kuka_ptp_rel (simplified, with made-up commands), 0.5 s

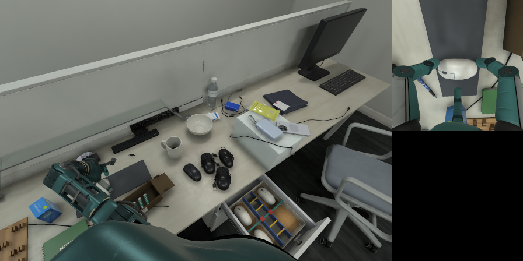R joints -100 43 57 -35 -79 -120, 45 557 808, 0 0 -100, -77 -64 0, 83, tips 0 -50 152, 43 25 152, -43 25 152. Torso joints 623. Base. Head 41 49. Camera 89 52 1515, 49 43 -76, 66 -75 0

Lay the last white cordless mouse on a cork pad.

PTP_REL {A1 0.16, A2 -0.14, A3 -6.21, A4 -0.55, A5 5.56, A6 3.56}
GRIP(83.5)
